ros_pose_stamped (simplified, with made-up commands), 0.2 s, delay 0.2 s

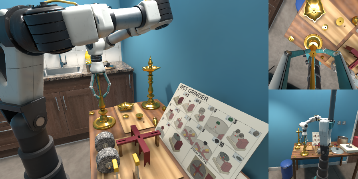R 367 -90 187, -1 1 -100, -70 -71 0, 23, tips 0 -17 200, 14 8 199, -17 9 200. Base. Camera -297 -559 509, 87 34 -35, 34 -94 -5
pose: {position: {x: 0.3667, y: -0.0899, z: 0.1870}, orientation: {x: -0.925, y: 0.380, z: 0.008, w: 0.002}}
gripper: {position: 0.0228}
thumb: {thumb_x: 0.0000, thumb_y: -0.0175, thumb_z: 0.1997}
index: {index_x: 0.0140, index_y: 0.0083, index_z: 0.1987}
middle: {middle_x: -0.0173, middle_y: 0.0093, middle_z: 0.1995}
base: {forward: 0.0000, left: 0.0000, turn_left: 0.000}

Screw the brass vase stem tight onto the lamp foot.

pose: {position: {x: 0.3645, y: -0.0900, z: 0.1866}, orientation: {x: -0.633, y: 0.775, z: 0.006, w: -0.001}}
gripper: {position: 0.0079}
thumb: {thumb_x: 0.0000, thumb_y: -0.0064, thumb_z: 0.1967}
index: {index_x: 0.0044, index_y: 0.0044, index_z: 0.1958}
middle: {middle_x: -0.0059, middle_y: -0.0006, middle_z: 0.1956}
base: {forward: 0.0000, left: 0.0001, turn_left: 0.000}
